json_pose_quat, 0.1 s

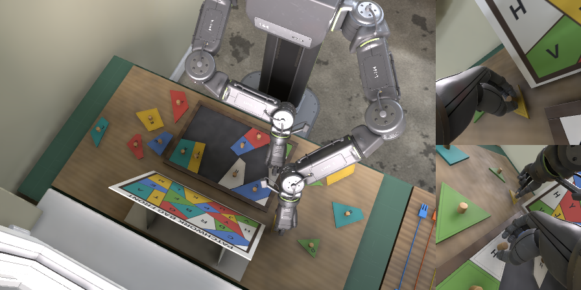R 463 159 47, 0 -2 -100, 95 31 0, 23, tips 13 21 105, 20 56 105, 5 58 105, -8 31 54, -18 33 48. L 639 243 41, 0 0 -100, -93 -36 0, 7, tips 13 -29 105, 20 -48 105, 6 -51 105, -9 -31 53, -18 -34 46. Base. Camera 933 196 1280, -33 -18 -92, -45 89 -1
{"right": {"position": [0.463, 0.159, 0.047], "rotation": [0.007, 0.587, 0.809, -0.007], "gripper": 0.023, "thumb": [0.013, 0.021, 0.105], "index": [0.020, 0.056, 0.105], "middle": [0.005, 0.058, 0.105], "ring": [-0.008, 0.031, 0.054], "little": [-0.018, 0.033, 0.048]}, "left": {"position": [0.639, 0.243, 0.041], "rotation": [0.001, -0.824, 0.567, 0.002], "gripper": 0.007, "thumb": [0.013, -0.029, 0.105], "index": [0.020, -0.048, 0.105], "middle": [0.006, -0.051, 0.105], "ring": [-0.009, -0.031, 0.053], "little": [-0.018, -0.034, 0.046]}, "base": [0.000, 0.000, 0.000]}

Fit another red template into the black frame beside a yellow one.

{"right": {"position": [0.466, 0.147, 0.074], "rotation": [0.001, 0.587, 0.809, -0.001], "gripper": 0.027, "thumb": [0.013, 0.019, 0.105], "index": [0.020, 0.058, 0.105], "middle": [0.005, 0.059, 0.105], "ring": [-0.008, 0.032, 0.054], "little": [-0.018, 0.033, 0.050]}, "left": {"position": [0.630, 0.236, 0.069], "rotation": [-0.001, -0.790, 0.613, -0.002], "gripper": 0.000, "thumb": [0.013, -0.035, 0.103], "index": [0.019, -0.045, 0.104], "middle": [0.005, -0.047, 0.103], "little": [-0.017, -0.034, 0.046]}}
